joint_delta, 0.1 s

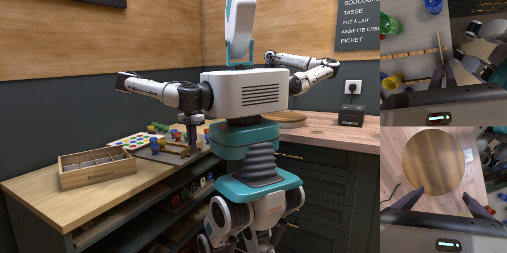R joints 154 79 -132 118 -70 104 -143, 338 -384 213, 0 0 -100, 0 100 0, 128. L joints 105 40 -111 137 -90 74 39, 286 137 48, 0 0 -100, -84 -55 0, 11. Torso joints 326. Base. Camera -813 595 457, 90 -37 -25, -39 -92 -5

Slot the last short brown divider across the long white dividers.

L500500500500500500500489 B500500500
